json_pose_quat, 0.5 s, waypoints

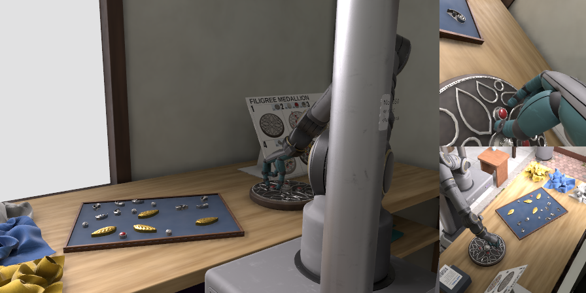R 497 -256 40, 1 1 -100, 99 17 2, 15, tips 13 21 105, 12 60 105, 5 36 62. Base. Camera -282 471 373, 80 -56 -21, -57 -82 0
{"arm": {"position": [0.497, -0.256, 0.040], "rotation": [0.003, 0.645, 0.764, 0.008], "gripper": 0.015, "thumb": [0.013, 0.021, 0.105], "index": [0.012, 0.060, 0.105], "middle": [0.005, 0.036, 0.062]}, "base": [0.000, 0.000, 0.000]}

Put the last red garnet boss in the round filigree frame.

{"arm": {"position": [0.492, -0.182, 0.071], "rotation": [0.007, 0.645, 0.764, 0.009], "thumb": [0.013, 0.020, 0.105], "index": [0.013, 0.059, 0.105], "middle": [0.005, 0.036, 0.063]}, "base": [0.001, -0.001, 0.000]}
